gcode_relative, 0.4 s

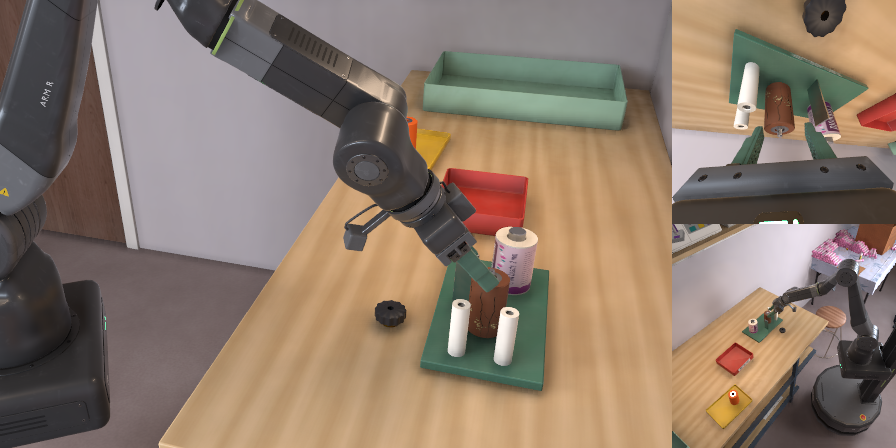R 646 -214 895, 63 -6 -77, 10 100 0, 58. Base. Camera 253 -861 1372, 26 83 -49, 95 -30 0

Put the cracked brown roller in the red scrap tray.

G91 G1 X18.8 Y-7.0 Z-31.9 A-0.1 B-2.6 C0.2 S57.9
